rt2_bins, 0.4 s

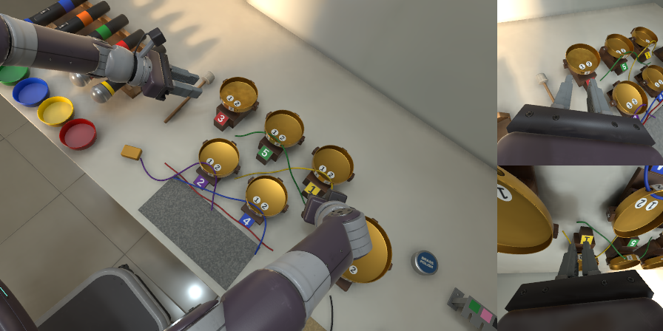R 699 -214 99, 43 23 -87, -47 88 0, 13. L 679 191 130, 71 -41 -57, -50 -87 1, 30. Camera 401 -199 749, 34 22 -91, 71 -69 10

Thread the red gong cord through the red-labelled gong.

0 131 131 150 152 138 79 173 128 128 128 128 128 128 174
